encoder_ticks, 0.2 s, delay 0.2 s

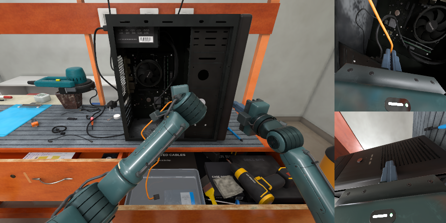R joints 28 28 -10 104 29 -34 -84, 644 -252 1106, 97 25 1, 1 1 -100, 0. L joints 56 -11 -43 83 -21 -84 -37, 638 -32 1123, 94 9 -34, 33 13 94, 3. Torso joints 406. Base. Head 0 29. Camera 120 0 1361, 88 0 -48, 0 -100 0
2364,2366,1939,3232,2382,1658,1092,0,2687,1926,1556,2992,1804,1091,1623,3,406,0,0,2048,2049,2372

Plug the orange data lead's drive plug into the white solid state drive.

2365,2366,1939,3232,2382,1658,1092,0,2690,1918,1553,2982,1801,1092,1628,0,406,0,0,2048,2049,2372
